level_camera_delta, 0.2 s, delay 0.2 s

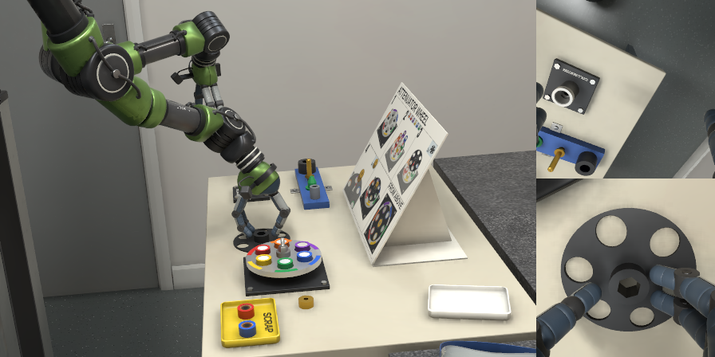R -62 716 1651, 0 100 0, -97 0 25, 40, tips 0 -29 145, 12 28 147, -12 28 146. L -188 557 2005, 0 100 0, -40 0 92, 126, tips 0 75 145, 12 -74 147, -12 -74 147. Base. Camera 743, -2 34 94, 100 7 0

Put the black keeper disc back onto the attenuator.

R500507500500500500484t500509500i500495500m500492500 L500500500
